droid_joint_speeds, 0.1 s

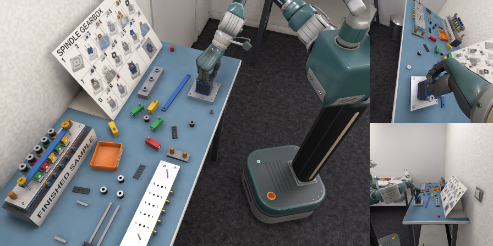R joints 124 59 -118 125 -97 51 -140, 475 -114 104, -1 1 -100, 86 51 -1, 8, tips 16 35 124, 24 58 125, 6 57 124, -10 40 64, -21 40 58. Torso joints 602. Base. Camera 713 699 915, -11 -60 -79, -99 17 0

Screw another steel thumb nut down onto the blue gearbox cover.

[0.00, 0.00, 0.00, 0.00, 0.00, 0.00, 0.00, 1.00, 0.000, -0.035, 0.003, 0.002, 0.022, 0.008, 0.000, 0.015, 0.009, 0.000, 0.000, -0.017, 0.000, 0.000, 0.000, 0.000, 0.000, 0.000, 0.00]
